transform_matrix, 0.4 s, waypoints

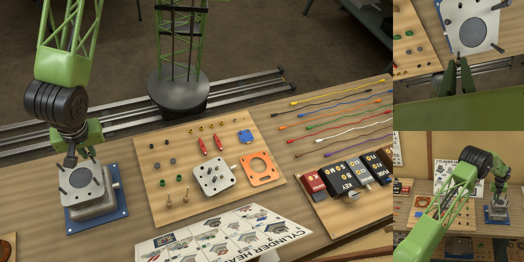R 1015 -272 202, 0 0 -100, 31 -95 0, 11. Base. Camera 1339 -40 864, -53 9 -85, 4 100 9
matrix: 0.952 0.306 -0.001 1.015 0.306 -0.952 -0.004 -0.272 -0.002 0.004 -1.000 0.202; gripper: 0.011
base: 0.000 0.000 0.000

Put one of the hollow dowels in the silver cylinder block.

matrix: 0.952 0.306 -0.001 1.014 0.306 -0.952 -0.004 -0.272 -0.002 0.004 -1.000 0.171; gripper: 0.000
